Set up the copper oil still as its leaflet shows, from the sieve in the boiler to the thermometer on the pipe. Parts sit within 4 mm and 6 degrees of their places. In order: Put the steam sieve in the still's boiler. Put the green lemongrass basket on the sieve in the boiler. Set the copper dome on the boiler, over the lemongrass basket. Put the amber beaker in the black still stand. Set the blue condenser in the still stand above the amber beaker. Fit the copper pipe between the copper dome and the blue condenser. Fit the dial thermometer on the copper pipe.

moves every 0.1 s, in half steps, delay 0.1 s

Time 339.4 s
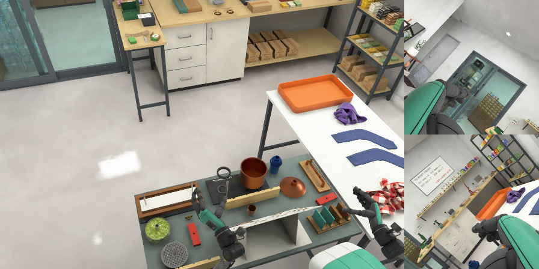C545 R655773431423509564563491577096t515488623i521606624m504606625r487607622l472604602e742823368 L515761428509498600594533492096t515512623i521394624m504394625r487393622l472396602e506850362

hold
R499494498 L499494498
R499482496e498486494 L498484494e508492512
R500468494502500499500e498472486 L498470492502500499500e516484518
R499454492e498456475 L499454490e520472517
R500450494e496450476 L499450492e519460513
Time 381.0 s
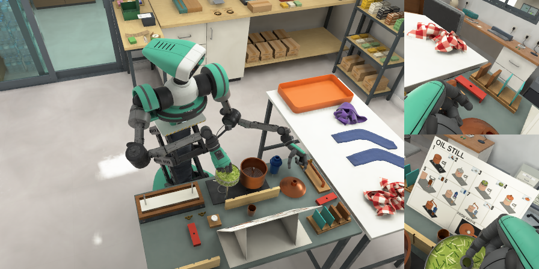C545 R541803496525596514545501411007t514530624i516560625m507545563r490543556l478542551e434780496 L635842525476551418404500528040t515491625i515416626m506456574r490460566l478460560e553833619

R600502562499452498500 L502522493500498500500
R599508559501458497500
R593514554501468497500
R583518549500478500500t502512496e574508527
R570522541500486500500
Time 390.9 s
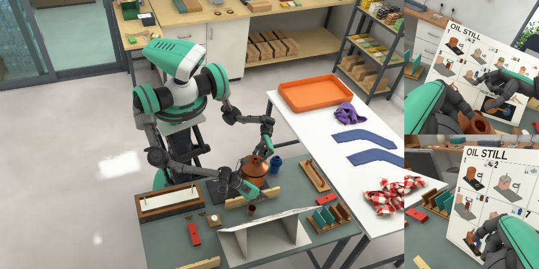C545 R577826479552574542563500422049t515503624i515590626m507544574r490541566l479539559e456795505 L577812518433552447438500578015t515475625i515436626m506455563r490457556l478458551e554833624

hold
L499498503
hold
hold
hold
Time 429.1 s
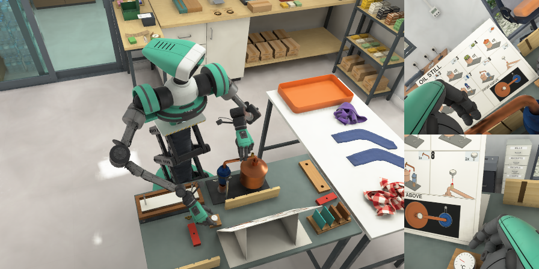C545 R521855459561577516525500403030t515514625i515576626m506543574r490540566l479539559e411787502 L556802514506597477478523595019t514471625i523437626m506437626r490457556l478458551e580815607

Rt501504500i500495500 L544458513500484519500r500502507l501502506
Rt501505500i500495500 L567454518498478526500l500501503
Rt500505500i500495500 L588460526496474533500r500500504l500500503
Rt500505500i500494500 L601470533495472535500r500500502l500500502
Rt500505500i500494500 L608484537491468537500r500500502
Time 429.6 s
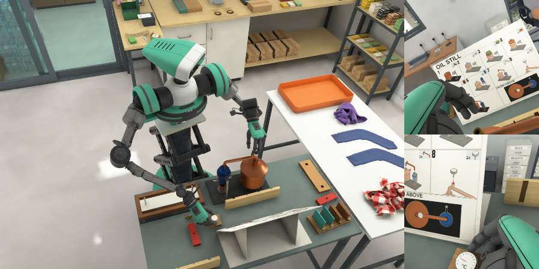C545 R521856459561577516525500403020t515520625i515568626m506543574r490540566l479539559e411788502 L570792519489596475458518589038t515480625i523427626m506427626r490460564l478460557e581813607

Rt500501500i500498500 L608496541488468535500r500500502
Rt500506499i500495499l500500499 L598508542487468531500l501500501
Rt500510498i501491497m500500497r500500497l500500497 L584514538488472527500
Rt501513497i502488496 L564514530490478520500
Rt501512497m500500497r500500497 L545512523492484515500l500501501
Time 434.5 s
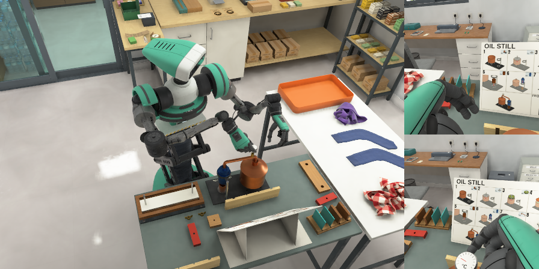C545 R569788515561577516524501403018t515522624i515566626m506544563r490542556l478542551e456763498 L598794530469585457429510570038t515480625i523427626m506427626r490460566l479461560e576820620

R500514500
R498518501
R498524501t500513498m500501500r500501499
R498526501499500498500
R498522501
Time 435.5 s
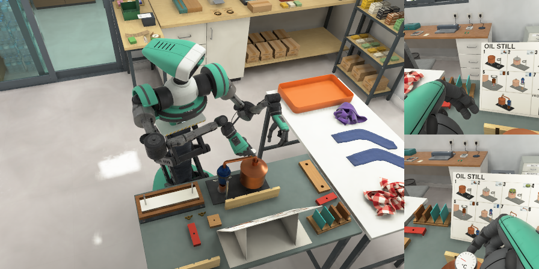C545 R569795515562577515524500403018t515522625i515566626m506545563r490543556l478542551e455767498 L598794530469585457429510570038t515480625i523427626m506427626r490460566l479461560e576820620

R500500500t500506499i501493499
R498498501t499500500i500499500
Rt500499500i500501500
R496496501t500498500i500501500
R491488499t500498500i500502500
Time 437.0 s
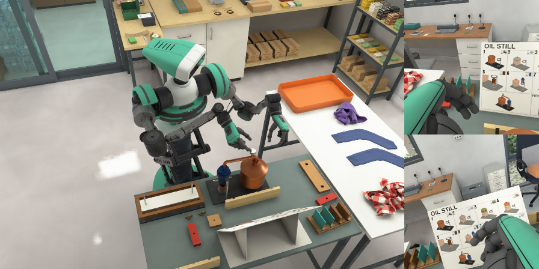C545 R562774509579560489486500401036t515511624i515582625m506543574r490541564l478540557e456761498 L598794530469585457429510570038t515480625i523427626m506427626r490460566l479461560e576820620

hold
R500500500
Rl501499501
hold
hold
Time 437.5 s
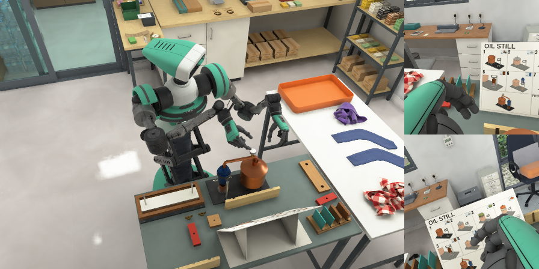C545 R562771508581557485481500402037t515511624i515582625m506543574r490541566l478539559e457759499 L598794530469585457429510570038t515480625i523427626m506427626r490460566l479461560e576820620

hold
hold
hold
hold
hold
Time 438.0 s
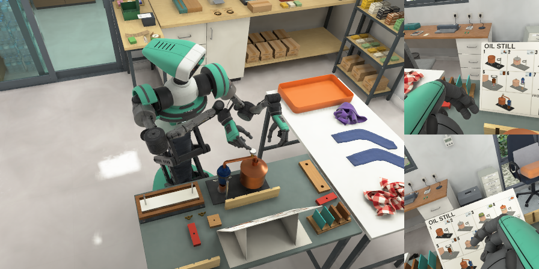C545 R562771508581557485481500402037t515511624i515582625m506543574r490541566l479539560e457759499 L598794530469585457429510570038t515480625i523427626m506427626r490460566l479461560e576820620

done
